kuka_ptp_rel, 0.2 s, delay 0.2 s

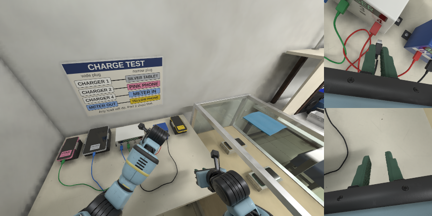R joints 1 13 -19 137 1 -90 16, 354 -179 85, 57 9 -81, 15 -99 0, 29. L joints 36 -8 -32 88 -22 -104 63, 504 87 83, 41 32 -86, 61 -79 0, 11. Torso joints 512. Base. Camera 107 0 633, 81 0 -59, 0 -100 0

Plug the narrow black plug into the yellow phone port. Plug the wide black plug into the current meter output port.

R: PTP_REL {A1 -0.08, A2 0.01, A3 -0.02, A4 0.10, A5 -0.05, A6 0.00, A7 0.02}
L: PTP_REL {A1 -0.07, A2 0.02, A3 -0.03, A4 0.16, A5 -0.03, A6 -0.07, A7 -0.01}
L: GRIP(0.0)
SET_base({forward 0.9, left -2.7, turn_left -5.76})
